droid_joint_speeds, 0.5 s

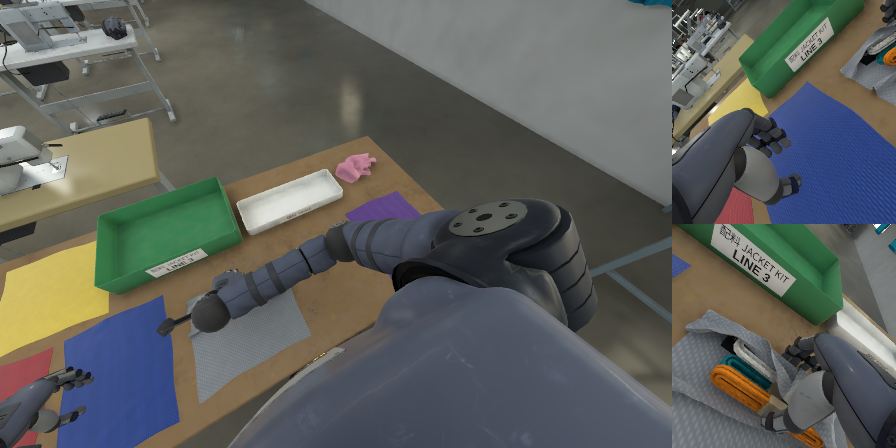R joints 41 4 -85 87 4 -93 98, 450 64 31, 0 0 -100, 96 -28 0, 71, tips 15 4 125, 22 90 125, 4 90 125, -12 90 122, -27 91 108. L joints 20 87 -59 111 50 -17 27, 423 392 103, 5 -2 -100, -94 34 -5, 36, tips 15 -21 124, 21 -72 125, 4 -72 125, -12 -73 121, -27 -75 109. Torso joints 800. Base. Head -40 56. Camera 105 -45 700, 43 -36 -83, -64 -77 0

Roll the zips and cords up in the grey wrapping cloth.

[0.09, -0.09, 0.09, 0.05, 0.07, -0.24, 0.02, 0.25, -0.001, 0.010, 0.000, -0.001, -0.012, 0.000, -0.001, -0.010, 0.000, 0.000, -0.008, 0.000, 0.000, -0.007, 0.002, 0.00, 0.00, 0.00, -0.01, 0.00, 0.00, 0.00, 0.63, 0.000, 0.000, 0.000, 0.000, 0.000, 0.000, 0.000, 0.000, 0.000, 0.000, 0.000, 0.000, 0.000, 0.000, 0.000, 0.002, 0.000, 0.000, 0.000, 0.00, 0.00]
